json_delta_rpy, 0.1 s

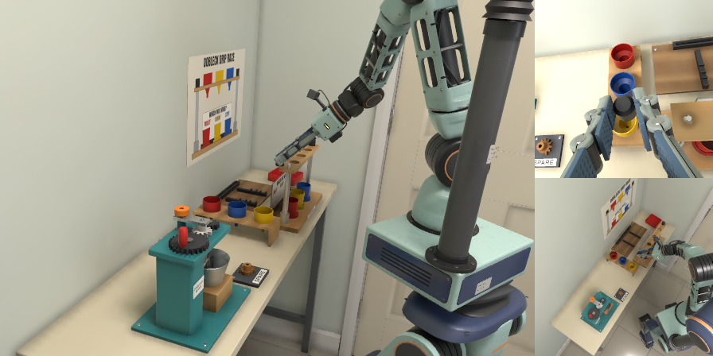R 477 91 236, 50 50 -71, 71 -71 0, 23. Camera -479 879 621, 74 -57 -34, -59 -81 7

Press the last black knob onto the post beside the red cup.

{"arm": {"position": {"x": -1.6, "y": -21.6, "z": 0.2}, "rotation": {"roll": -0.1, "pitch": -0.2, "yaw": -2.4}, "grip": 0.00}}
